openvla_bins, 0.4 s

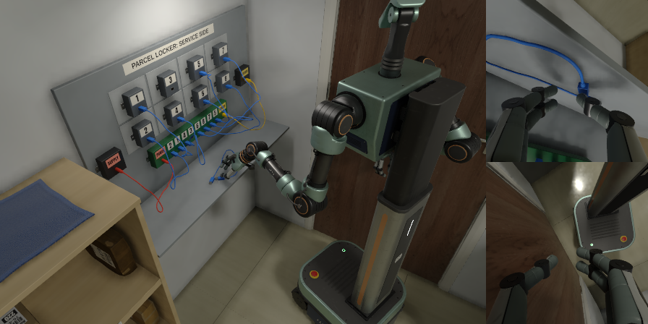R 671 44 1605, 23 86 46, -86 40 -31, 27, tips 0 -23 145, 12 22 147, -12 21 146. L -88 39 1553, -62 38 69, -13 81 -57, 27, tips 0 23 145, 12 -22 147, -12 -21 146. Base. Camera 1849, -5 -78 -62

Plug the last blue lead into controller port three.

128 128 128 128 128 128 54 128 128 128 128 128 128 128 128 128 127 133 124 126 89 97 55 128 128 128 128 128 128 128 128 128 128 128 128
